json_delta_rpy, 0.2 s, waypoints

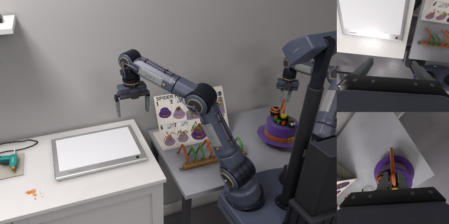R 498 -395 221, -1 0 -100, -60 -80 0, 26. L 380 519 403, 0 0 -100, 0 -100 0, 110. Base. Camera -728 816 1048, 80 -33 -50, -38 -93 0

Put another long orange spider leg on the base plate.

{"right": {"position": {"x": -0.9, "y": 14.6, "z": 21.9}, "rotation": {"roll": -0.1, "pitch": -0.2, "yaw": 0.0}}, "left": {"position": {"x": 0.1, "y": 0.5, "z": -0.3}, "rotation": {"roll": 0.0, "pitch": -0.1, "yaw": 0.0}}, "base": {"forward": 0.5, "left": -0.3, "turn_left": 0.0}}
